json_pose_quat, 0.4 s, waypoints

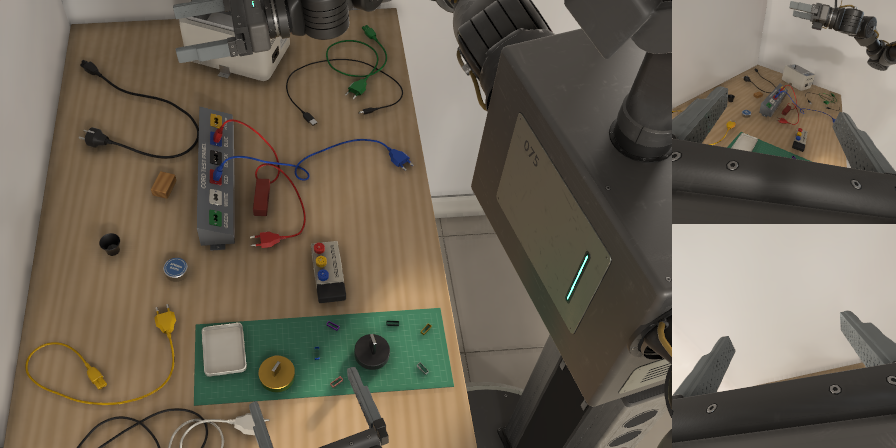R 461 -495 451, 99 -13 -7, -14 -97 -18, 110. L 450 67 367, 4 -100 -7, -100 -4 2, 110. Camera 540 442 1263, -18 -55 -82, -95 31 0
{"right": {"position": [0.461, -0.495, 0.451], "rotation": [0.016, -0.723, 0.114, -0.682], "gripper": 0.110}, "left": {"position": [0.450, 0.067, 0.367], "rotation": [0.479, 0.533, -0.501, 0.486], "gripper": 0.110}}

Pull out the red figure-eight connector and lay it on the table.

{"right": {"position": [0.467, -0.496, 0.444], "rotation": [0.018, -0.728, 0.114, -0.675]}}
